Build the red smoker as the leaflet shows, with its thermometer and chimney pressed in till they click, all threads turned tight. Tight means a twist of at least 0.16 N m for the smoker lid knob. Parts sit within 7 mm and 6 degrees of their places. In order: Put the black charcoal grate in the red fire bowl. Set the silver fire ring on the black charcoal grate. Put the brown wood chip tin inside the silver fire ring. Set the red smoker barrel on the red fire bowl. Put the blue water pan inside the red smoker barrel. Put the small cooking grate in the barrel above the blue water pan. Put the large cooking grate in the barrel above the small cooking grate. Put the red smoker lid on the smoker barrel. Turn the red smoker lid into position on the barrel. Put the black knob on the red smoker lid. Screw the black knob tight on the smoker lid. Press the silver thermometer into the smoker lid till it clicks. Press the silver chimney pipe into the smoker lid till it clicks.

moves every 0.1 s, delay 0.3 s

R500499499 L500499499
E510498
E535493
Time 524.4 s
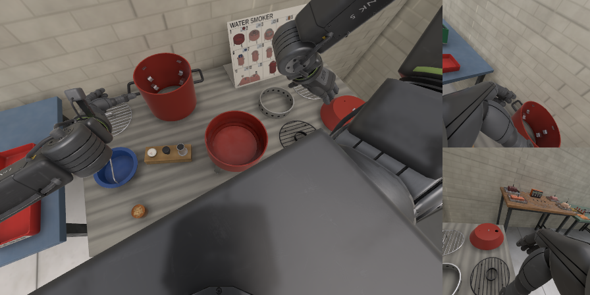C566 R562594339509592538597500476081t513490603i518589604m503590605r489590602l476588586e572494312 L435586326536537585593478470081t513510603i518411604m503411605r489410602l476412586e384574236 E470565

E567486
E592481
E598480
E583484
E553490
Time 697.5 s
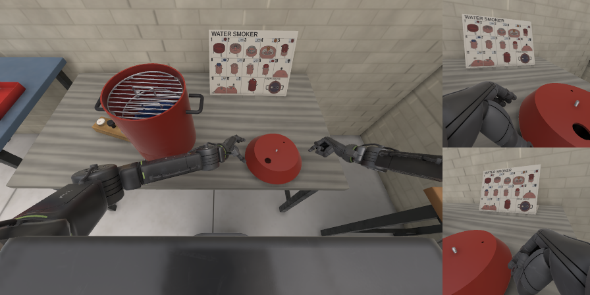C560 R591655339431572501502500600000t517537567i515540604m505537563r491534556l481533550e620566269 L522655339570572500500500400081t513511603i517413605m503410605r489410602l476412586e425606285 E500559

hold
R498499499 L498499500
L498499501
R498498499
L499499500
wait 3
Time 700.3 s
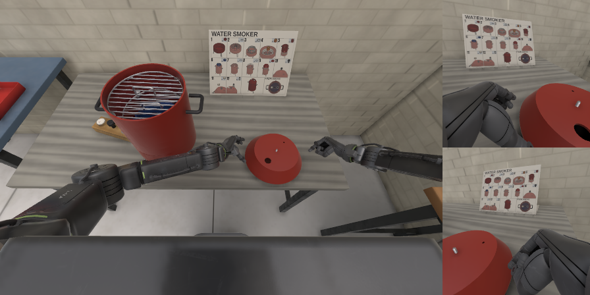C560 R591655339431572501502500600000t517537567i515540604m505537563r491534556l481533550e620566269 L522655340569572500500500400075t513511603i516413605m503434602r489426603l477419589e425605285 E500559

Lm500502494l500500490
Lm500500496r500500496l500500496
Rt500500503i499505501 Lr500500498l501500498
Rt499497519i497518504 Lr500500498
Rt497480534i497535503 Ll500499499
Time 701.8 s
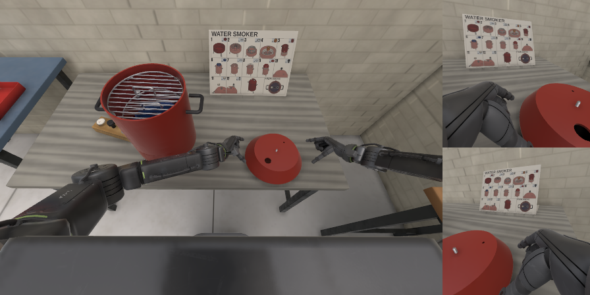C560 R591655339431572501502500600060t512490603i513588604m505537563r491534556l482533550e620566269 L522655340569572500500500400061t513511603i513411604m505463563r492467556l482467550e425605285 E500559

R499531499 L499531498
R499529499 L499529498
R499524499 L499524499e513508493
R499519499 L499520499e510506495
R499512499 L499512499e507503498
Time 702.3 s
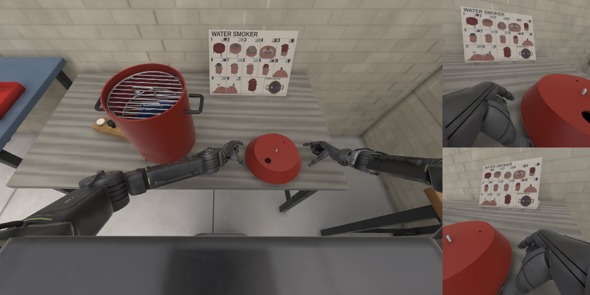C560 R591665339430572501501500600060t513490603i512588604m505537563r491534556l482533550e614576274 L522665339570572500500500400059t513510604i513412604m505463563r492467556l482467550e430610281 E500559

Le504502499
hold
R499500499
hold
hold
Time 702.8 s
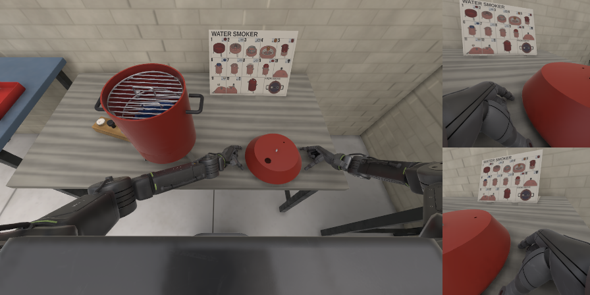C560 R590672339430572501501500600060t513490603i512588604m505537563r491534556l482533550e611581275 L522672339570572500500500400059t513510604i513412604m505463563r492467556l482467550e432612280 E500559

hold
hold
hold
Ri501501500
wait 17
R495499499 L503500499
R492499499 L507500500
R489498499 L510500500
R488498499 L511499500501500500500
R487499499 L511499499
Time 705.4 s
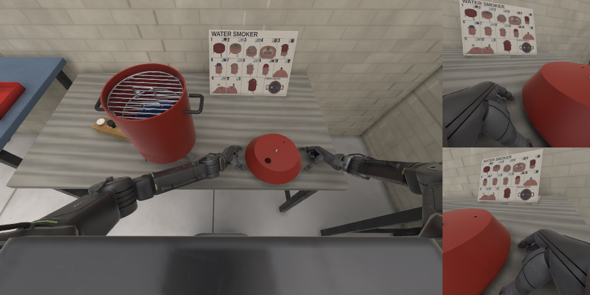C560 R590672339430572501501500600060t513490603i513588604m505537563r491534556l482533550e611581275 L523672339569572500500500400059t513510604i513412604m505463563r492467556l482467550e432612280 E500559

R487499499 L512499499
R487499499 L511499499
R489498499 L511499499
R490499499i500499500
Rt503502501i502498501
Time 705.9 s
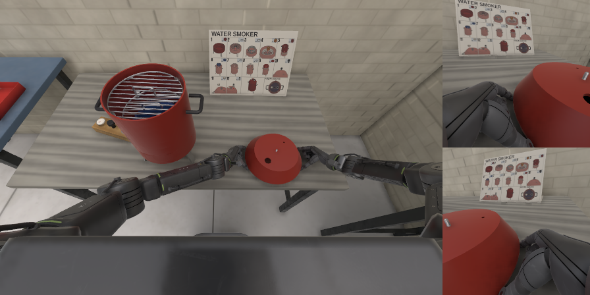C560 R585672339431572501501500600060t512490603i513589604m505537563r491534556l482533550e611581275 L527672339569572500500501400060t512510603i512411604m505463563r492467556l482467550e437613279 E500559

Rt504507503i503493503m500500499r500500499l500500499 Lt504498501i504502501
Rt504512504i503488504m500500497r500500497l500500498 L505500498t506497501
Rt504513504l501500498 Li505503502
Rt504513504i503488504m500500497r500500497l501501498 Lt507496502i506503502
Rt504509503i503492503m500500497l501501498 L505499498t509496502
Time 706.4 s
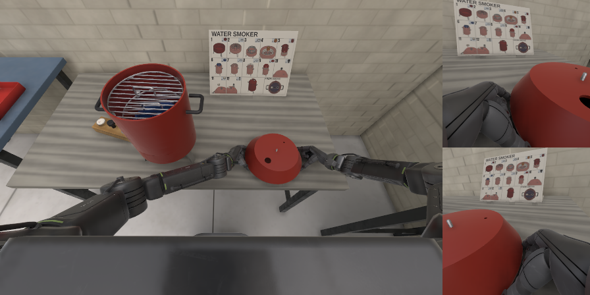C560 R584672339431572501502501600061t509489603i509588604m505537561r491534554l482533549e612580275 L529672340569572500500500400062t509512602i510411603m505463563r492467556l482467550e439613280 E500559

Rt504506502i504495502r500500498l500500498 Lt508495502i507505502
Rt504505502i504497502m500500497r500500498l500500498 Li507506502
R493498499t504503501i504498501m500500499r500501499 L505497498t508494502i506507502
R493495499i504499501r500501500l500501500 L505493498i506508503
R493489499t504502501m500500502r500501501l500500501 L505487498t507493502i505509503e498495506
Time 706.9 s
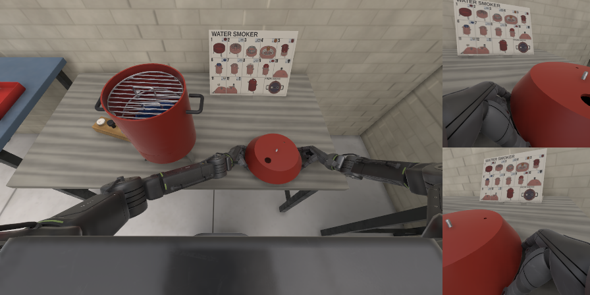C560 R584672339431572501502500600059t509490603i509586604m505537557r492533551l482533546e612580275 L529673339569572500500500400062t511512603i512412603m505463563r492467556l482467550e439613280 E500559

R493483499i504498501m500500503r500500502l500500502 L504481498i505510503
R494476499 L504475497t507494502i504511503
R494469498t506502501i504498501m500500502r500500502l501500502 L504468496i504511503
R494463496 L505462494
R493458492 L505458491t507493502i504510502e487488513
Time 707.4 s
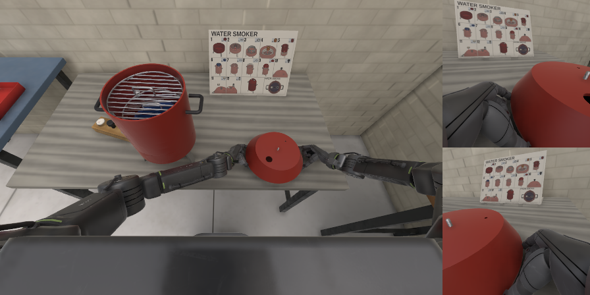C560 R584669338431572501502500600060t507490603i509588604m505537559r492534552l482534547e613578273 L529669339569572501501500400059t512511603i513414605m505463563r492467556l482467550e437612280 E500559

R493454489m500500501 L504454487t507492502e486487513
R493452487 L504452485e487487512
R493452485t506502502i504500501r500500501 L504452483e489487511
R493452483l500499501 L504452481t507492502
R494455479e513478465 L504454477
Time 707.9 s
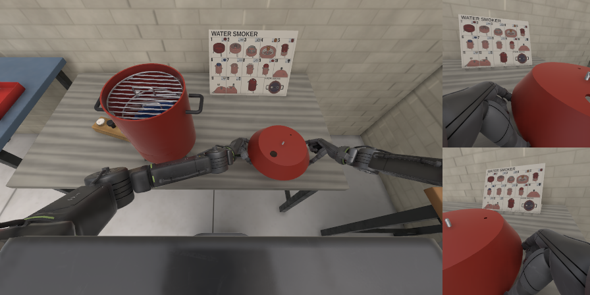C560 R584653336431572501503500600060t507489602i509587604m505537560r492534553l482534548e621567267 L529653337569572502501501400058t512511603i513417605m505463563r492467556l482467550e431608284 E500559

R494458474e512484458 L504458472i503509502
R494466471t506504502i504497502 L504467469t506492502i503509502
R494476471t506506502i504495502m500500499r500500499l500501499 L504477469t506493501
R494487477t506505502i504496502m500500498r500500498l500500498 L504487475t506494501
R494493486t507508503i504492503l500500498 Lt506495500
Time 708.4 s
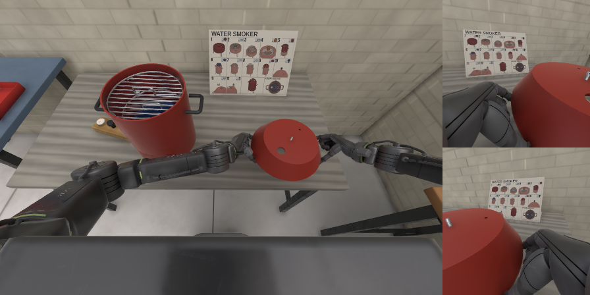C560 R584634327431572502503500600061t506489603i509588603m505537561r492534554l482533549e628555249 L529634328569572501501501400057t512509603i513417605m505463563r492467556l482467550e425604287 E500559

Rm500500497r500500498l500500498 Lt506498500
Rt507505502i504494502r500500498
Rt507503502i504496502l500501499 L503498497t506499500
Rt507502501i504498501 Lt505498500
R494498498t507501501m500500501 Li505509502
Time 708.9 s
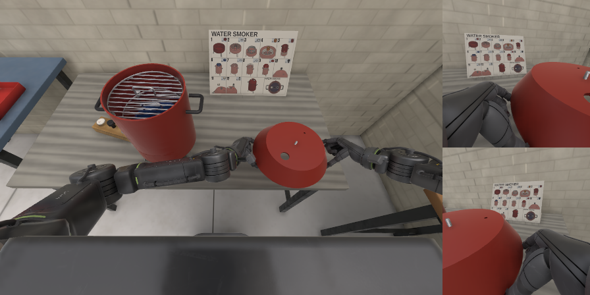C560 R584631322431572502503500600057t506492603i509587604m505537558r492534552l482533547e629554242 L529631322569572501501501400055t512508603i512417605m505463563r492467556l482467550e424605285 E500559

Ri504498501m500500502r500500501l501500501
Rr500500502
Rt506502502m500500502l500499502
hold
Ri504500501r500500501
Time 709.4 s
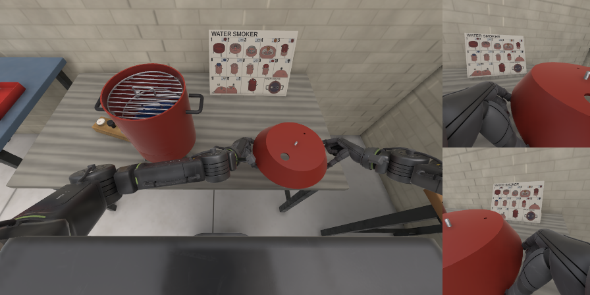C560 R584631321431572502502500600060t507490603i509587604m505537558r492534552l482534547e629554242 L529631322569572501501501400055t511508603i512417605m505463563r492467556l482467550e424605285 E500559

Rt506503502m500500501
hold
Li506508502
Rr500500501l501500501
hold
hold
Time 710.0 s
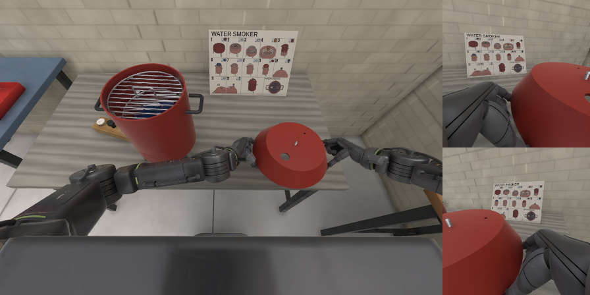C560 R584631321431572501502500600061t507489602i509588604m505537560r492534553l482533548e629554242 L529631322569572501501501400055t511508603i512417605m505463563r492467556l482467550e424605285 E500559

Rm500500501
hold
Rt506503502i504498502
Rt506504502i504497502m500500499r500500499l500500499
Rt506506502i504496502
Rt506505502m500500498r500500498l500500498
Rt506504502i504497502
R494495499t506502501e500497504 L503495498e503495504
R494489499i504498501e500491504 L503489498e503489504
R494481499r500500501l500500501e500483504 L503481498e503480504
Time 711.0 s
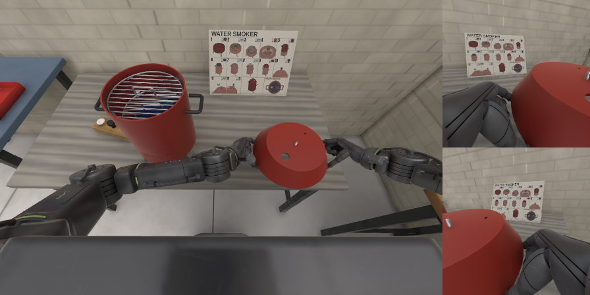C560 R584631321431572501502500600059t506491603i509588603m505537560r492534553l482533548e629554242 L529631322569572501501501400055t512508603i513417605m505463563r492467556l482467550e424605285 E500559

R494473498t506502501m500500501e500477502 L503473497e503475504
R494466498i504499501e500473499 L503466497e503471504
R494465498e500472500 L503465497i504508502e503471504
R494468499m500500501e500472502 L503468498e504472503
R494471499500498500500r500500501l500500501e500473504 L503471498e504473502
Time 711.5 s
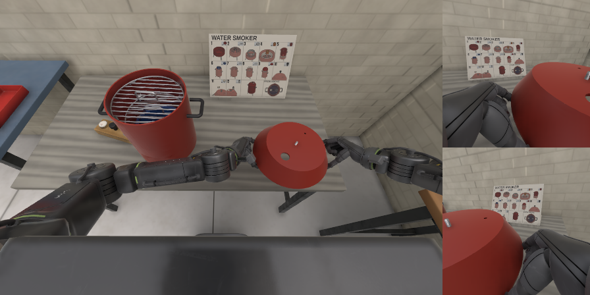C560 R584630321430572502503500600060t507490602i509588604m505537560r492534553l482533548e629554241 L529630322569572501501501400055t512508603i513417605m505463563r492467556l482467550e424605286 E500559

R494472499e500474504 L503471498e503473502
R494473499e500474504 L503472497e503473502
R494472499e500474503 L503472497e503473502
R494472499e500474504 L503473497e503473502
R494473499e500474504 L503473497e504473502
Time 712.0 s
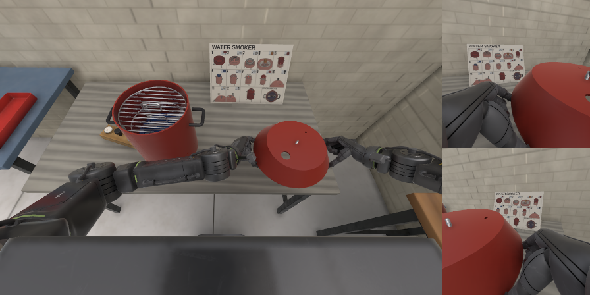C560 R584629321431572501502500600060t507490602i509588603m505537561r492534554l482533549e629555240 L529629322569572501501501400055t512508603i513417605m505463563r492467556l482467550e424606286 E500559

R494478498e499475507 L503477497e504475500
R494485498e499481508 L503484497e504481500
hold
hold
L503498498
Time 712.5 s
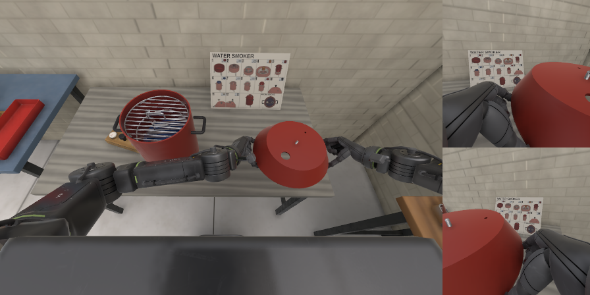C560 R584631321430572501502500600060t507490602i509588603m505537561r492534554l482533549e629554241 L529631322569572501501501400055t512508603i513417605m505463563r492467556l482467550e424605286 E500559

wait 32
Li504508502
hold
hold
hold
hold
hold
hold
R486495502500498500500 L495494499500500500500
R477490505500497500500 L486490500
R466484509501496500500 L475484502500499499500
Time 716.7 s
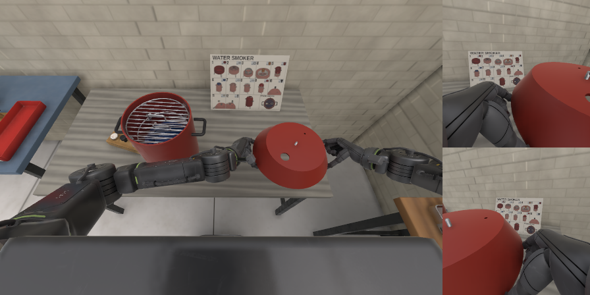C560 R584631321431572501502500600060t507490602i509588603m505537561r492534554l482533549e629554242 L529631322569572501501501400055t512508603i513418605m505463563r492467556l482467550e424605285 E500559

R459480512501495500500 L468481504500498499500
R454478514501494500500 L463479505501497499500e469483498
R452478515 L461479505501497499500
R451478515500495500500 L461479506500498499500
R451479514500495500500 L461480506500498499500
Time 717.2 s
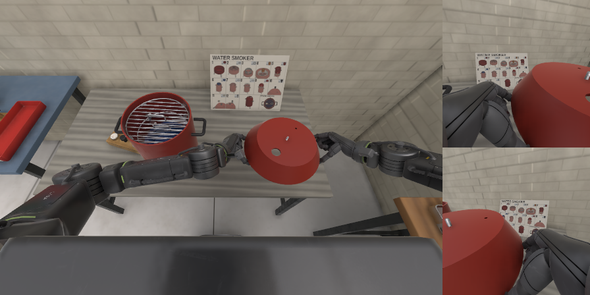C560 R574627325431572500499500600060t507490602i509588603m505537561r492534554l482533549e628554244 L520627324569572504505501400054t512508603i513418605m505463563r492467556l482467550e417603284 E500559

R451480514501494500500 L461480506500498499500
R451481513501495499500 L460482506501498500500
R450482513501495499500 L460482506501498500500e468474489
R450483513500495499500 L459484506501498500500i505508502e468472488
R450484513500495499500 L459484507500498499500
